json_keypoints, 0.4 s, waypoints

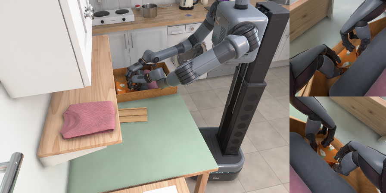R 652 -128 860, 34 22 -92, 78 48 40, 18, tips 17 30 124, 25 64 124, 6 64 124, -13 40 67. L 632 -38 862, 39 -8 -92, -91 12 -40, 17, tips 17 -30 123, 25 -64 125, 6 -64 125, -13 -40 67. Base. Camera 509 1063 1699, 3 -77 -64, -100 -1 -5
{"right": {"points": [611.6, -154.5, 969.8, 637.1, -137.4, 852.3, 666.6, -119.4, 867.4], "thumb": [16.8, 29.5, 123.5], "index": [25.0, 63.7, 124.5], "middle": [5.6, 63.6, 124.4], "ring": [-13.1, 40.2, 66.8]}, "left": {"points": [584.8, -28.0, 971.6, 615.1, -35.5, 854.2, 648.8, -40.1, 869.1], "thumb": [16.6, -30.1, 123.5], "index": [25.0, -63.8, 124.8], "middle": [5.6, -63.7, 124.7], "ring": [-13.1, -40.3, 66.9]}, "base": [0.0, 0.0, 0.000]}

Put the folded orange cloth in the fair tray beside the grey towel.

{"right": {"points": [613.3, -158.9, 973.7, 637.9, -141.6, 856.0, 667.3, -123.8, 870.7], "thumb": [16.8, 29.2, 123.7], "index": [25.5, 63.8, 125.1], "middle": [5.6, 63.3, 124.3], "ring": [-13.3, 39.8, 66.6]}, "left": {"points": [585.1, -24.2, 974.9, 613.8, -31.5, 857.1, 648.1, -36.1, 871.8], "thumb": [16.4, -29.1, 124.0], "index": [25.4, -64.2, 124.9], "middle": [5.6, -63.6, 124.8], "ring": [-13.3, -39.8, 67.2]}}
